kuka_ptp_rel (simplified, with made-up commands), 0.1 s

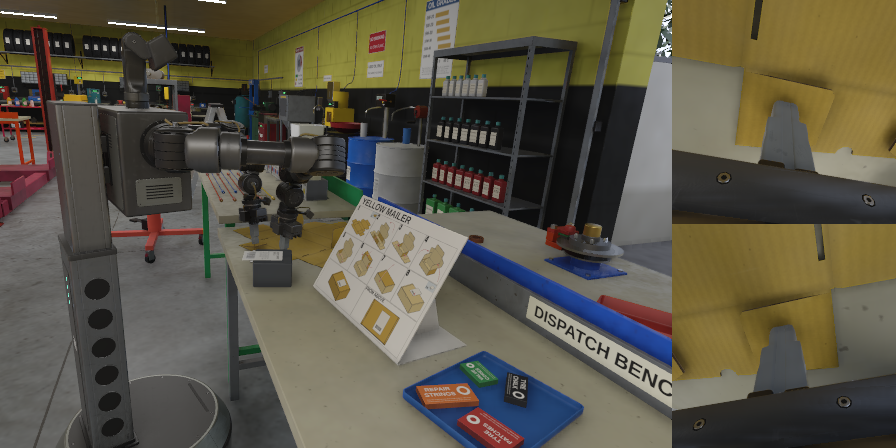R joints 90 29 -110 115 -64 -6 -15, 439 -156 821, -2 14 -99, 15 -98 -14, 0. L joints 89 4 -108 108 -66 -9 20, 416 2 820, 3 -13 -99, 15 -98 14, 0. Torso joints 703. Base. Camera -287 -1354 1327, 60 75 -28, 79 -61 5

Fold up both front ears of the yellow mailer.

R: PTP_REL {A1 -0.07, A2 0.13, A3 0.13, A4 0.03, A5 -0.13, A6 -0.03, A7 -0.09}
L: PTP_REL {A1 -0.01, A2 0.04, A3 0.00, A4 0.05, A5 0.01, A6 -0.03, A7 0.01}
L: GRIP(0.3)
SET_torso({t1 2.1})
